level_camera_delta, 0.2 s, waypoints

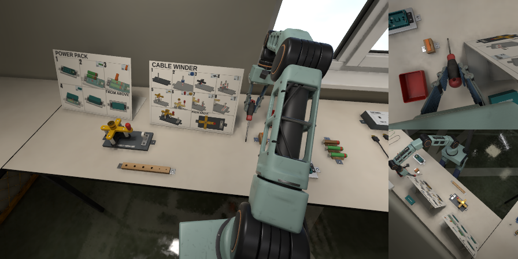R 269 524 586, -14 94 -30, -99 -11 12, 31. Base. Camera 1427, 0 76 65, 100 0 0

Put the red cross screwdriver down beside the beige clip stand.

R498541520503500499470 B500500500
